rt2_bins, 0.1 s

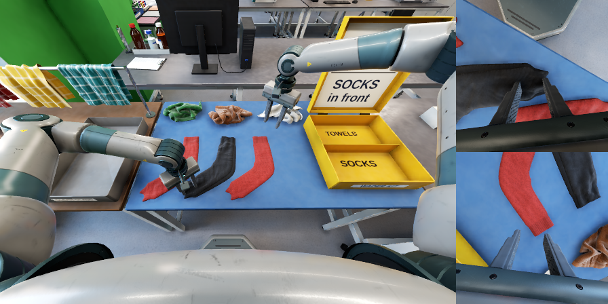R 635 -197 172, 1 0 -100, 65 76 1, 48. L 382 169 26, -1 0 -100, -61 79 0, 45. Base. Head 0 54. Camera 129 0 651, 58 0 -82, 0 -100 0

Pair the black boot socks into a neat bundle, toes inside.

0 128 128 128 128 128 128 159 128 128 127 128 128 128 165 128 128 128 128 128
